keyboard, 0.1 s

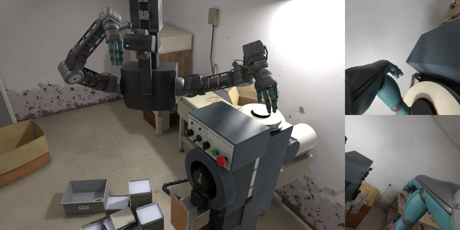R -218 349 1001, 6 94 -33, 25 -34 -91, 96, tips 15 -12 123, 21 104 125, 4 106 125, -13 107 122. L 364 470 862, 24 96 -15, -6 17 98, 96, tips 15 12 123, 24 -102 125, 6 -104 125, -10 -40 66. Base. Camera 2076, 0 51 86, 100 0 0

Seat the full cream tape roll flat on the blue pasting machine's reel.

L> a9 r11 w18 l1 index 0 -2 -1
